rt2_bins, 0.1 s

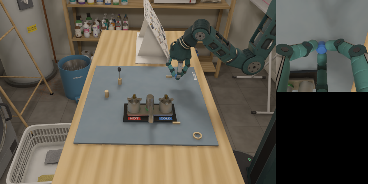R 442 50 80, 1 -1 -100, -94 34 -1, 16, tips 0 -17 152, 14 8 152, -14 8 152. Base. Camera 390 1001 680, 19 -78 -60, -97 -25 1

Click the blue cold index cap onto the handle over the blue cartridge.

0 130 145 135 127 128 137 253 128 128 128 128 128 128 128 128 128 128 128 128
